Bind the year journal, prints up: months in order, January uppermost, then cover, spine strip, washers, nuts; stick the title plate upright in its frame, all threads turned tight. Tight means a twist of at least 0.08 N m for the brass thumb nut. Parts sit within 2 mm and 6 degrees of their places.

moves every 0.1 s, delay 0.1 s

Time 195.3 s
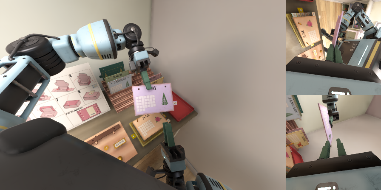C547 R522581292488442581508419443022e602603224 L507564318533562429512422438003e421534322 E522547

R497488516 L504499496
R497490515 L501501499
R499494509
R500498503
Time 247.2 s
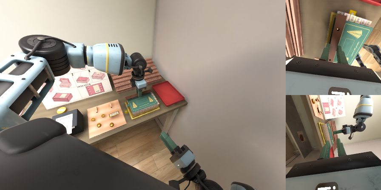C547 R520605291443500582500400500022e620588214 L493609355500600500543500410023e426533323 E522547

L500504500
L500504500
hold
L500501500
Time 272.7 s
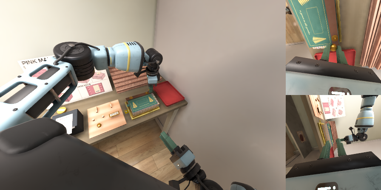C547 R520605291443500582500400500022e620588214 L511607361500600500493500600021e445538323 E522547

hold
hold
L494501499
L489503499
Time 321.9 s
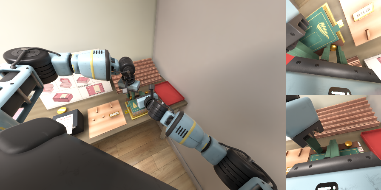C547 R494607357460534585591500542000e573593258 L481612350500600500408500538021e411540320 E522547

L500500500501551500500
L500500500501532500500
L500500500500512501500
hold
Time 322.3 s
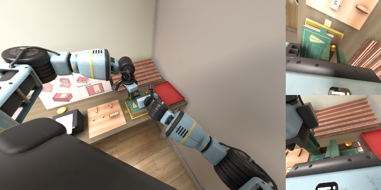C547 R494606356460534585591500542000e573592258 L480612349501600500444500583021e411540320 E522547

hold
L500500500500477500510
R500501500 L500500500500454500508
R500503500499500500500 L500500500500446500500
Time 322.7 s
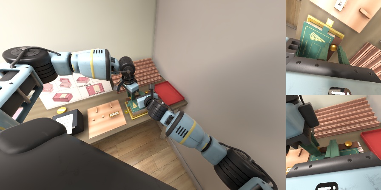C547 R494606356460534585591500542000e573592258 L481612349500600500427500569030e412540320 E522547

R500504500 L500500500500446500500e500498500
R500504500 L500501500500445500500
R500505500499500500500 L500500500500445500500
R500505500 L500500500500446500500e500499500
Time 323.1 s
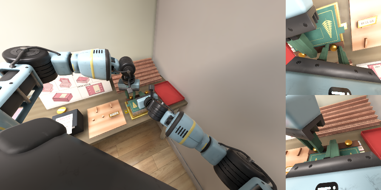C547 R494608356460535585591500542000e573593258 L481612349500600500400500494029e412539320 E522547

R500505500499500499500 L500500500500446500500
R500505500 L500500500500445500500
R500504501499500500500 L500500500501445499500e500498500
R500505501499500500500 L500500500501446499500
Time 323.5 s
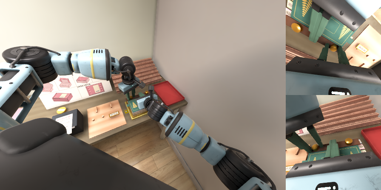C547 R494610356461536584591500542000e573593258 L480612349500600500437500423029e412539320 E522547

R500506500499500499500 L500499500500446500500
R501508500 L500500500499445500500e501498500
R501510500498500499500 L500501501500445499500
R501512500 L500501501500446500500
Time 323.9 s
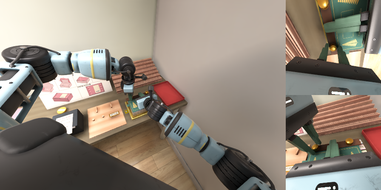C547 R494611357460536584590500543000e572593258 L481612350500600500513500401029e412539320 E522547

R502514500497501499500 L500501500500446500500e500498500
L500500501500446500500
R503515500 L500500501500446500500
L500501501500445499500e500498500
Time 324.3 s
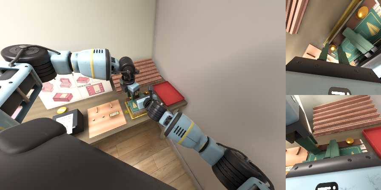C547 R494610357460535585590500543000e572593258 L480612350500600500587500450029e412539320 E522547

L501501501500445499500
L500500501499445500500
L500501501499446500500
L500501501500446500500e501496500
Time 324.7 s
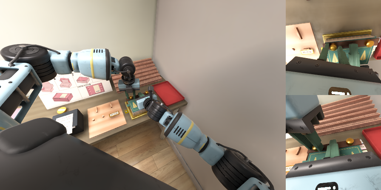C547 R493610357460535585590500543000e572593258 L480612350500600500598500520029e412538320 E522547

L500501501500446500500
L500500501500446500500
L500501501500445500500
L500500502500445499500e500498500
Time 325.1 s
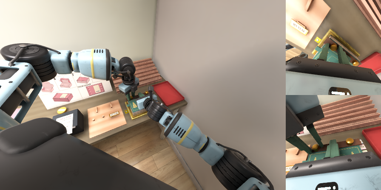C547 R494611357460535585590500543000e572593258 L480612350500600500553500585029e412538321 E522547

L500501501500453499471
L500500501500491500500
L500501502500532501500
L500500500499552501500
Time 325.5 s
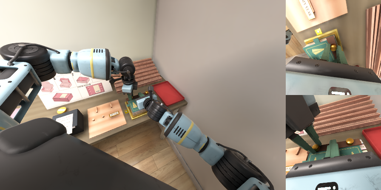C547 R493610357460535585590500543000e572593258 L480612350500600500519500598021e412537320 E522547

L500500500499555500500e500499500
L500500500500554500500
L500500501500554500500
L501500501500555501500
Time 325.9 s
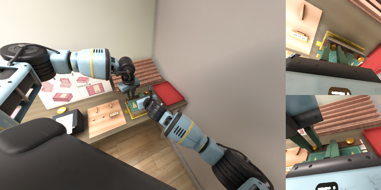C547 R493610357460535585590500543000e572593258 L480612350500600500585500553021e412538320 E522547

L501500501500555501500e501498500
L501500501500555500500
L501500501500554500500
L501500501500554501500
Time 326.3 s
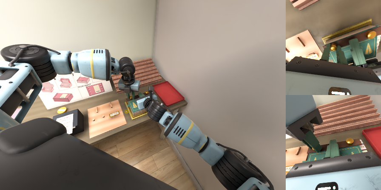C547 R494611357460535585590500543000e572593258 L480612350500600500597500474021e412538320 E522547

L501500501500555501500
L501500501500555500500e500498500
L501500501500554500500
L501500501500554500500
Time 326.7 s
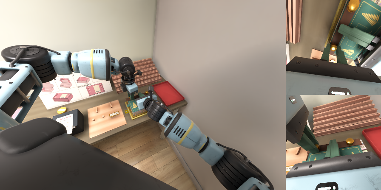C547 R494611357460535585590500543000e572593258 L480612350500600500547500412021e412539320 E522547

L501500500500555500500
L502500500500555500500
R503515500 L502500500500554500500e500499500
L502500500500554500500
